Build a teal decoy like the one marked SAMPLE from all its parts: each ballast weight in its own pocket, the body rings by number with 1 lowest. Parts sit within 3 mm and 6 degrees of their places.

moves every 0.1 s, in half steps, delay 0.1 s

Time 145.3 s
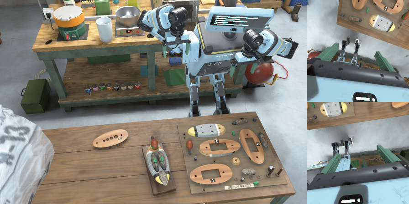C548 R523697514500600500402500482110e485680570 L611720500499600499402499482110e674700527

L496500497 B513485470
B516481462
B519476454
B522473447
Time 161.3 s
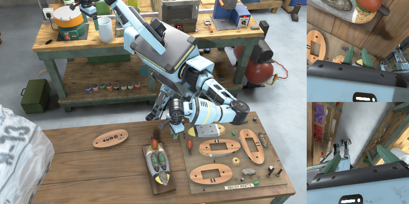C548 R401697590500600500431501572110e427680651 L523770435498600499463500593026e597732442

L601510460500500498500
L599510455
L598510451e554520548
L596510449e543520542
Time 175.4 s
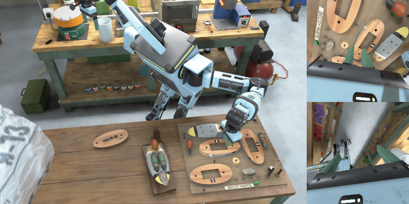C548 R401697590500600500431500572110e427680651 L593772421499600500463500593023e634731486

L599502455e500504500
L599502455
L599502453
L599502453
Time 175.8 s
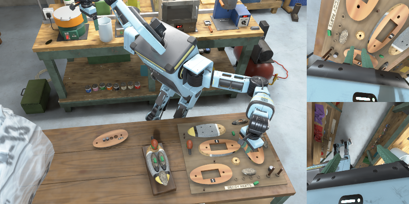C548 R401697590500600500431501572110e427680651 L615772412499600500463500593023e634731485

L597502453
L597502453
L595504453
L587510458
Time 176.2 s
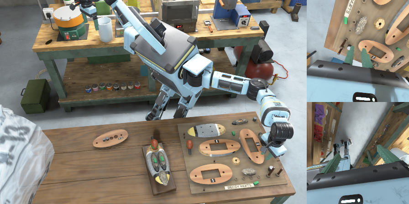C548 R401697590500600500431501572110e427680651 L637772402499600500463500593023e630730476

L576522462
L563532468
L537534479
L514532490
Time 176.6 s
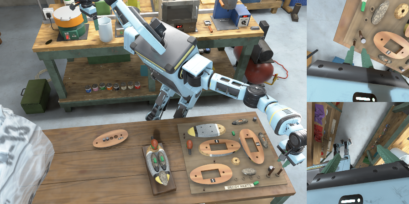C548 R401697590500600500431500572110e427680651 L652777395499600499463500593023e624731466

L503522494
L500510498
hold
hold
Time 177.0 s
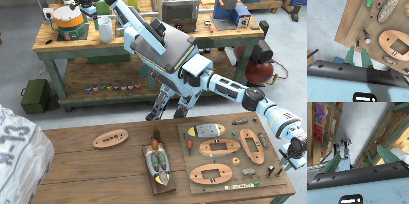C548 R401697590500600500431500572110e427680651 L654781394500600499463501593023e622732465

hold
L500512498
L500524498
L500532498500502500500
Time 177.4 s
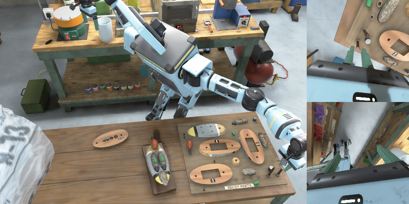C548 R401697590500600500431500572110e427680651 L654783394500600499463501593023e622732464

L500534500
L500530500
L502524502
L500514500
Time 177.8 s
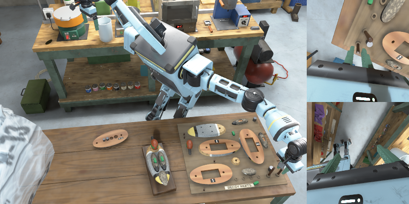C548 R401697590500600500431500572110e427680651 L654790394500600499464501593023e622734464

L500506500
hold
hold
L500500500500500500477
hold
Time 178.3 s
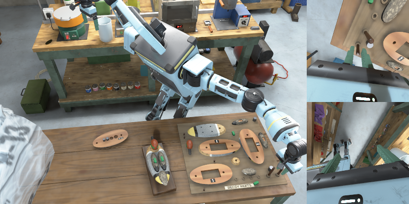C548 R401697590500600500431500572110e427680651 L654791394500600499464501593023e622734465

hold
hold
hold
hold
L500484500
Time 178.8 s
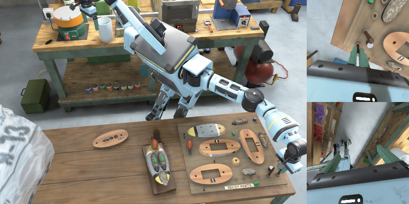C548 R401697590500600500431500572110e427680651 L654791394500600499464501593009e622734465

L500462500
L500436500
L498416500
L492402503e491486493
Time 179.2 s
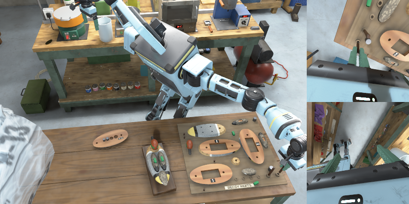C548 R401697590500600500431500572110e427680651 L654778394499600499464501593009e622731464

L481400507e496486497
L460424515e515486522
L442450524e532482549
L427468530e534478557
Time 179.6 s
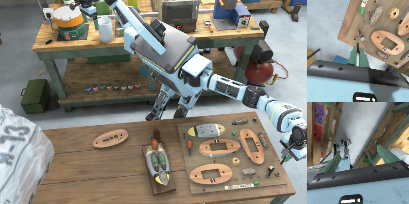C548 R401697590500600500431500572110e427680651 L648762396500600499464501593009e623729466

L412484536e532470561
L401496541e526462560
L397502544e519460555
L395502544
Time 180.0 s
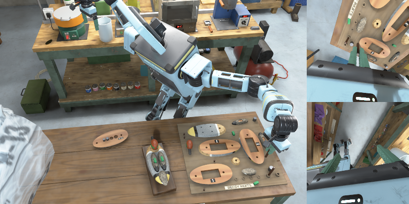C548 R401697590500600500431500572110e427680651 L626759405501600499464501593009e630720481

L395502544
L395502544
L395502542
L393500544
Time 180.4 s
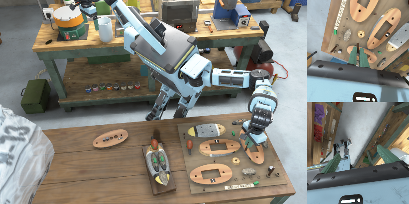C548 R401697590500600500431500572110e427680651 L603759415500600499464501593009e632718485

L395502544
L395502542
L393502542e488510468
L393502540500500500500e484514457
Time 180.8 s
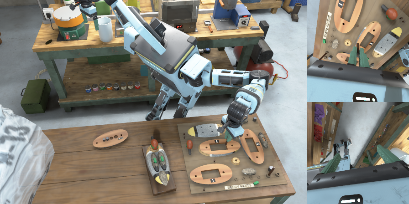C548 R401697590500600500431500572110e427680651 L580759424500600499464501593009e630719482

L394502538e477516446
L394502538
L394502534
L393502531
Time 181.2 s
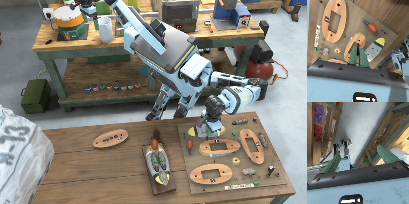C548 R401697590500600500431500572110e427680651 L560759431500600499464501593009e626721472

L393502527
L391502527
L389502525e391570402
L390502521e386548419
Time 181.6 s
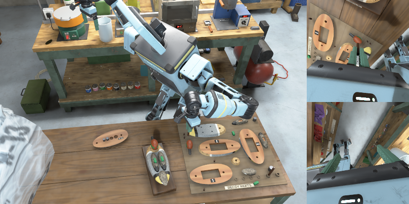C548 R401697590500600500431500572110e427680651 L533759438500600500464500593009e604736446

L388500519500500502500e384524435
L389500517e388506450
L389500515e392496461
L389500513e397480471
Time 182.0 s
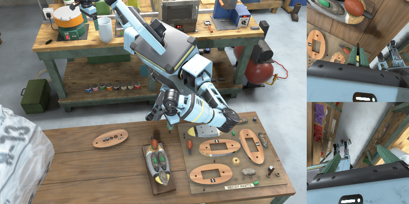C548 R401697590500600500431500572110e427680651 L509759442500600500464500593009e578738434

L389502511e406468481
L390502507e409456489
L390502505e409448497
L389502503e413444504
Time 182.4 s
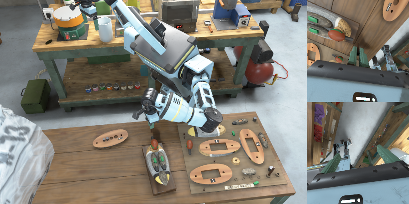C548 R401697590500600500431500572110e427680651 L488759444500600500464500593009e562732432

L389500503e408450509
L391500501e405472515
L389500503
L387502502
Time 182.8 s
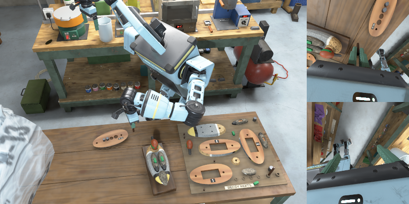C548 R401697590500600500431500572110e427680651 L463759445500600500463500593009e541722434

L389504503
L389504503
L393502501
L397504502
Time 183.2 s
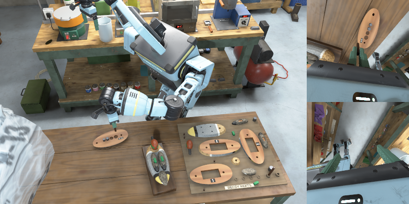C548 R401697590500600500431500572110e427680651 L439759446500600500463500593009e517721442

L415510502
L429514500
L436518499
L450528499
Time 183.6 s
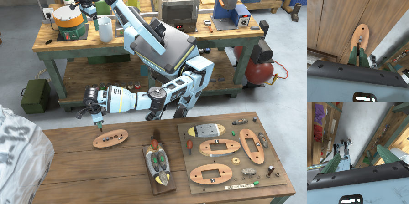C548 R401697590500600500431500572110e427680651 L419761447500600500463500593009e494722461

L464538499
L472542496
L476544499
L480556501
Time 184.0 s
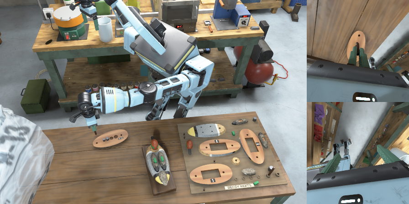C548 R401697590500600500431500572110e427680651 L412769447499600500464500593009e484726473

L488580500500500500500
L494582497
L498560498
L500532500
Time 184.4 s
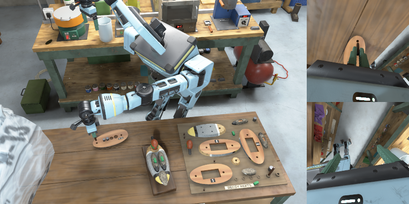C548 R401697589500600500431500572110e427680651 L410785447499600500464500593009e483734474

L500514500
L500504502
hold
hold
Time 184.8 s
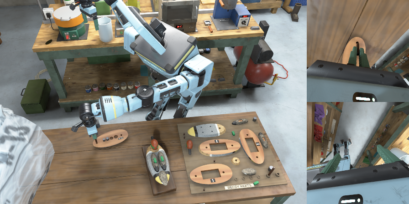C548 R401697590500600500431500572110e427680651 L410787447499600500464500593009e483735473

hold
L500500500
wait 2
L500506498
L501510496
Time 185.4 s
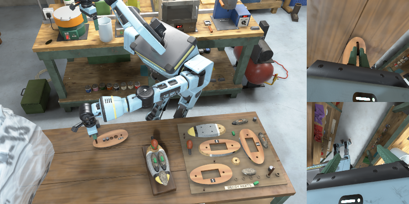C548 R401697590500600500431500572110e427680651 L410787447499600500463500593009e483735473

L500512498500500502500
L500512500
L500514498
L500516500
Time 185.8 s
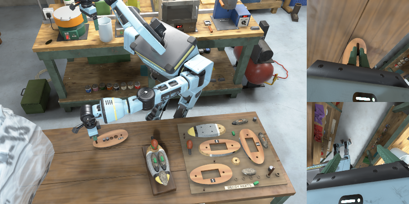C548 R401697590500600500431500572110e427680651 L410790446498600500463499593009e484737472

hold
hold
hold
hold
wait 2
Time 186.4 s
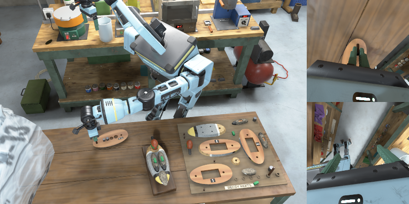C548 R401697590500600500431500572110e427680651 L410791446498600500463500593009e485738471

hold
L500498500500500500514
L500500500500500500510
L500500500
hold
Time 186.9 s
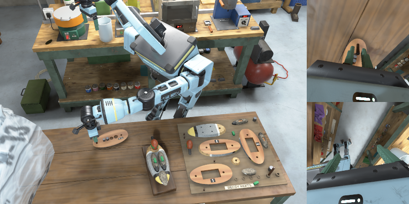C548 R401697590500600500431500572110e427680651 L410791446498600500463500593019e485738471

L500490500
L500474500
L500452500
L500430500
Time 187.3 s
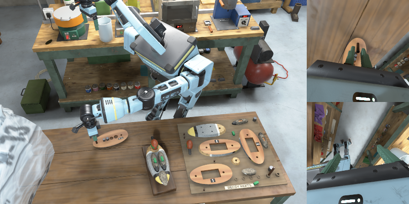C548 R401697590500600500431500572110e427680651 L410787446498600500463500593019e485736471

L504426499
L514438500
L522450499e533472452
L527452496e537470455
